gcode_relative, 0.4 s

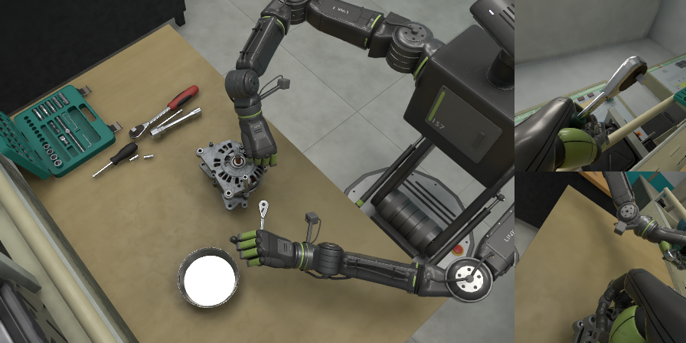R 438 -298 857, 1 0 -100, 29 96 0, 0, tips 17 41 105, 20 49 106, 6 44 66, -10 42 59, -21 40 53. L 665 -146 913, 74 -58 -34, -21 28 -94, 0, tips 26 -67 106, 21 -44 62, 5 -40 64, -10 -36 59, -18 -33 50. Camera 855 181 1968, -30 -37 -88, -76 65 -1

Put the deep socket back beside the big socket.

T1 G91 G1 X-0.6 Y0.8 Z-6.9
T1 M100 (thumb) 0.6 4.9 -1.0
T1 M100 (index) 1.3 -4.2 -1.3
T1 M100 (middle) 0.0 0.5 -1.4
T1 M100 (ring) 0.1 -0.1 -1.9
T1 M100 (little) -0.3 1.0 -0.8
T2 G91 G1 X-0.3 Y0.2 Z0.2
